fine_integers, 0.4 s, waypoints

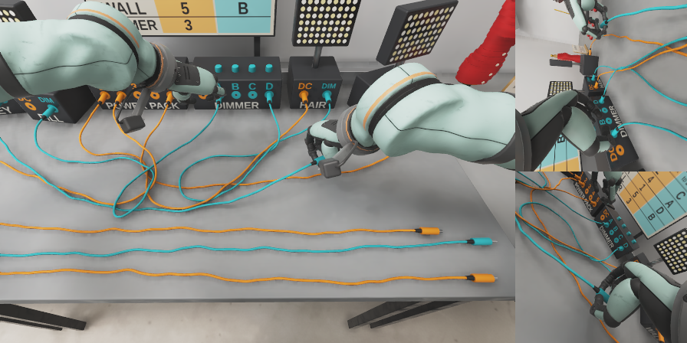R 523 -109 864, -3 -4 -100, 93 36 -4, 0, tips 14 30 89, 16 48 91, 5 38 53. L 641 106 915, 56 15 -82, -26 97 0, 8, tips 15 -25 91, 15 -54 91, 6 -37 62. Base. Head 0 34. Camera 243 0 1204, 61 0 -79, 0 -100 0
52308,-10895,86443,17688,25942,-793,19,1375,2981,8902,1563,4753,9065,526,3767,5285,64059,10628,91533,-3258,25099,1027,830,1475,-2450,9056,1495,-5383,9120,566,-3697,6186,0,0,0,-18,5922

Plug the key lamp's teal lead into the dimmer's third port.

55923,-7251,87409,9662,29731,-2623,0,1736,4882,7785,1954,3034,7872,526,3771,5268,64095,10562,91495,-3277,25099,962,762,1483,-2464,9052,1590,-5237,9041,566,-3718,6085,-12,-70,-2,-47,5895
